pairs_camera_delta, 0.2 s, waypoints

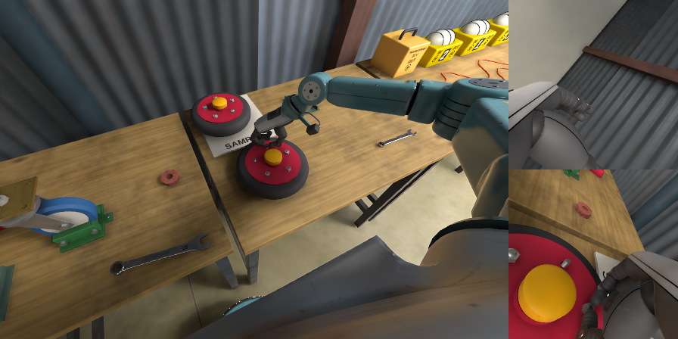R 40 -71 646, 1 59 81, -99 -9 8, 1, tips 17 35 106, 18 59 107, 6 43 71. L -552 -115 -35, -34 -77 53, 90 -12 41, 96, tips 15 12 123, 21 -106 124, 4 -106 125. Base. Head -25 54. Camera 535, 0 -59 -81

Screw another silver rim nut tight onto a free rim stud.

R: position x=-1 y=+1 z=+0 rotation rx=+0.0 ry=-12.4 rz=-17.0 grip=+2 thumb thumb_x=+0 thumb_y=-2 thumb_z=+0 index index_x=+0 index_y=+2 index_z=+0 middle middle_x=+0 middle_y=+0 middle_z=+1 | L: position x=+0 y=+0 z=+0
